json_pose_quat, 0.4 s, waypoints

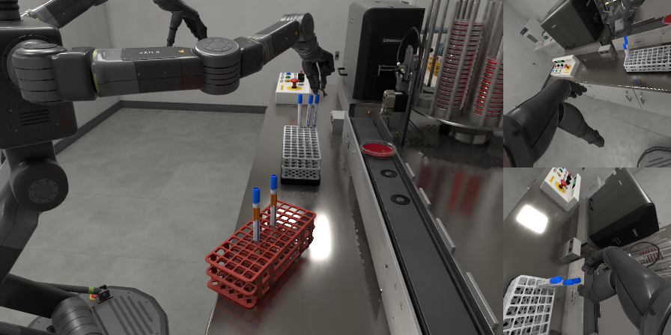R 734 -274 211, 19 -18 -97, 90 43 10, 29, tips 15 25 124, 24 68 125, 6 69 125, -10 40 66, -21 39 60. L 437 -28 331, 0 0 -100, -100 0 0, 96, tips 15 12 123, 21 -106 124, 4 -106 125, -13 -107 122, -28 -104 102. Camera -120 -1035 506, 55 70 -45, 79 -62 0
{"right": {"position": [0.734, -0.274, 0.211], "rotation": [0.129, 0.535, 0.835, -0.023], "gripper": 0.029, "thumb": [0.015, 0.025, 0.124], "index": [0.024, 0.068, 0.125], "middle": [0.006, 0.069, 0.125], "ring": [-0.010, 0.040, 0.066], "little": [-0.021, 0.039, 0.060]}, "left": {"position": [0.437, -0.028, 0.331], "rotation": [0.000, -0.707, 0.707, 0.001], "gripper": 0.096, "thumb": [0.015, 0.012, 0.123], "index": [0.021, -0.106, 0.124], "middle": [0.004, -0.106, 0.125], "ring": [-0.013, -0.107, 0.122], "little": [-0.028, -0.104, 0.102]}}

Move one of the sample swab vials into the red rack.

{"right": {"position": [0.733, -0.273, 0.207], "gripper": 0.024, "thumb": [0.015, 0.029, 0.124], "index": [0.024, 0.064, 0.125], "middle": [0.006, 0.065, 0.125]}, "left": {"position": [0.436, -0.028, 0.331], "rotation": [0.000, -0.707, 0.707, 0.000]}}
